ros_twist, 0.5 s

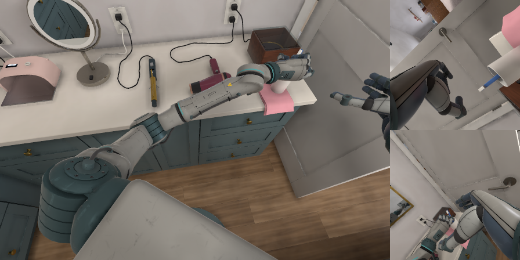R 520 -147 321, 54 80 -28, 83 -56 0, 93, tips 15 -10 122, 21 103 119, 4 105 123, -13 105 119, -28 101 98. L 722 -29 211, 100 -1 -3, 1 100 1, 28, tips 16 -16 107, 16 -80 106, 6 -36 86, -8 -31 78, -18 -32 70. Camera 109 32 606, 44 24 -86, 48 -88 0

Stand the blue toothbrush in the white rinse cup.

finished: true
